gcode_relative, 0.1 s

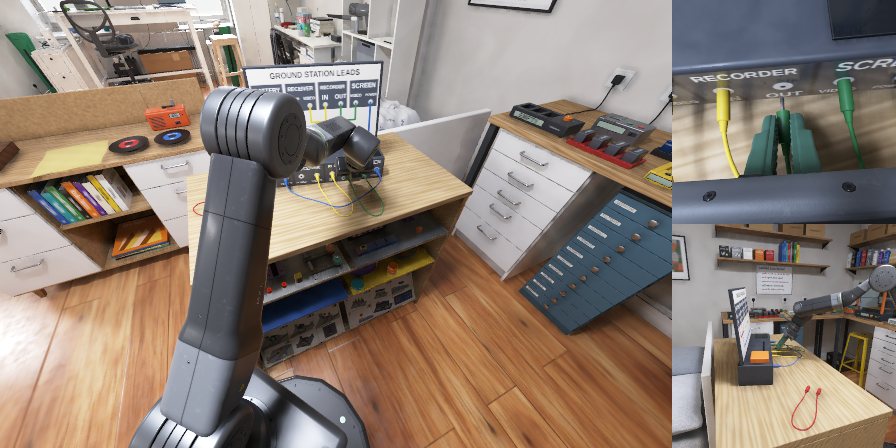R 194 -722 51, 38 -46 -80, -77 -64 0, 11. Base. Head -60 45. Camera -129 -74 540, 36 -61 -71, -87 -50 0

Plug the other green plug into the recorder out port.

G91 G1 X1.3 Y-1.7 Z0.2 A0.0 B0.0 C0.0 S0.1
